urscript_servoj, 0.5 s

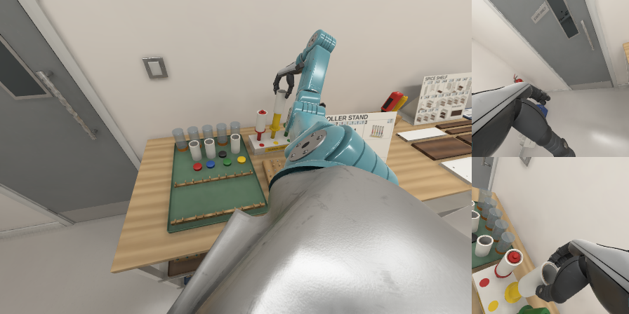R joints 36 61 58 60 24 -101 -42, 272 -779 307, -1 0 -100, 92 -40 -1, 41, tips 15 19 124, 21 76 125, 4 76 125. L joints 104 56 -50 98 78 -109 35, 458 334 529, 0 0 -100, -100 0 0, 96, tips 15 12 123, 21 -106 124, 4 -106 125. Torso joints 419. Base. Head -58 46. Camera 78 -69 617, 37 -59 -72, -85 -53 0
servoj([0.6275, 1.0618, 1.0183, 1.0536, 0.4236, -1.7685, -0.7400]) # right
rq_move(145) # right
set_thumb([0.015, 0.019, 0.124]) # right
set_index([0.021, 0.076, 0.125]) # right
set_middle([0.004, 0.076, 0.125]) # right
servoj([1.8230, 0.9752, -0.8754, 1.7061, 1.3583, -1.9085, 0.6085]) # left
rq_move(0) # left
set_thumb([0.015, 0.012, 0.123]) # left
set_index([0.021, -0.106, 0.124]) # left
set_middle([0.004, -0.106, 0.125]) # left
set_torso([0.419])
set_base([0.000, 0.000, 0.0000])
set_head([-1.0146, 0.7991])

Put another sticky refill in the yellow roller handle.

servoj([0.5017, 0.9303, 1.1496, 1.0665, 0.3983, -1.6543, -0.8148]) # right
rq_move(184) # right
set_thumb([0.017, 0.044, 0.118]) # right
set_index([0.020, 0.058, 0.121]) # right
set_middle([0.004, 0.067, 0.123]) # right
set_base([0.000, 0.000, 0.0001])
